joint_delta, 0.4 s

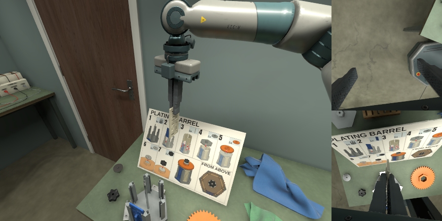R joints 120 24 -94 99 -62 94 -58, 541 -66 369, 1 -1 -100, -72 -69 0, 4. L joints 153 80 -120 111 -68 116 -147, 401 521 372, 0 0 -100, 0 -100 0, 128. Torso joints 678. Base. Camera 144 -5 624, 84 -7 -54, -8 -100 0

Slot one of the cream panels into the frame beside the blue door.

R515472498674516396745496 B500500500
